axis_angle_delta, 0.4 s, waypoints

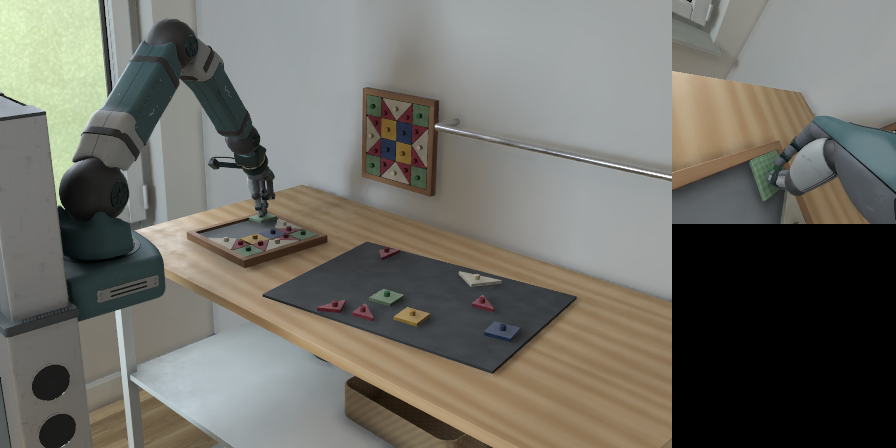R 617 303 39, 3 -7 -100, 84 54 -1, 1, tips 16 34 124, 16 56 126, 7 44 68. Base. Camera -488 -1322 710, 60 73 -34, 77 -64 0

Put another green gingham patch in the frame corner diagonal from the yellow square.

position: 0.3 0.2 -0.3; rotation: -0.54 -0.81 -0.25 0.1; gripper: 0.0; thumb: 0.0 0.2 0.0; index: 0.0 -0.2 -0.1; middle: 0.0 -0.1 0.1
